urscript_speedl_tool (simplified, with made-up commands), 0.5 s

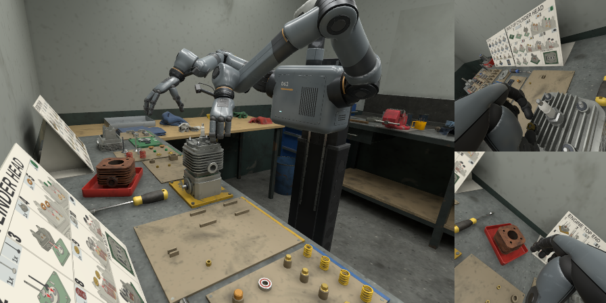R -238 148 991, 2 100 1, -83 2 -56, 96, tips 17 -21 118, 30 113 120, 6 114 121, -19 114 117. L -25 201 750, 0 100 1, 0 -1 100, 8, tips 17 -29 107, 25 -63 109, 6 -44 67, -13 -41 60. Base. Camera 379, 1 29 96, 100 -4 0

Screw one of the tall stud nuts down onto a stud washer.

right: speedl(in_tool([0.000, 0.000, 0.000, 0.00, 0.00, 0.00]), a=5)
right: rq_move(0)
right: set_thumb([0.000, 0.000, 0.000])
right: set_index([0.000, 0.000, 0.000])
right: set_middle([0.000, 0.000, 0.000])
right: set_ring([0.000, 0.000, 0.000])
left: speedl(in_tool([-0.001, 0.007, 0.001, -0.01, -0.01, -1.07]), a=5)
left: rq_move(238)
left: set_thumb([0.000, -0.002, 0.001])
left: set_index([0.000, 0.000, 0.000])
left: set_middle([0.000, 0.001, 0.009])
left: set_ring([0.001, 0.001, 0.008])
set_base([0.000, 0.000, 0.000])
